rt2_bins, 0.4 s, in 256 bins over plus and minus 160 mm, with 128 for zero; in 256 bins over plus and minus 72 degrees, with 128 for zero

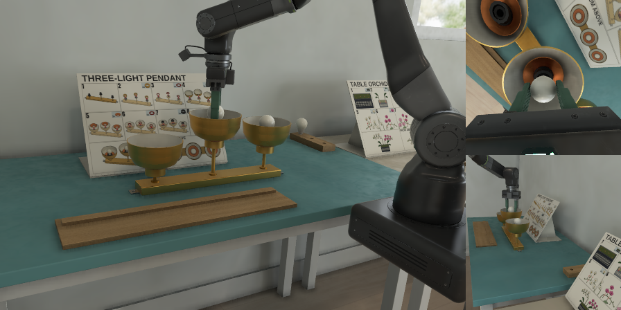R 491 329 197, 0 0 -100, 86 -51 0, 44. Base. Camera -500 825 416, 84 -47 -29, -47 -88 6

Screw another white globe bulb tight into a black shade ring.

0 128 128 128 128 128 131 119 128 128 128
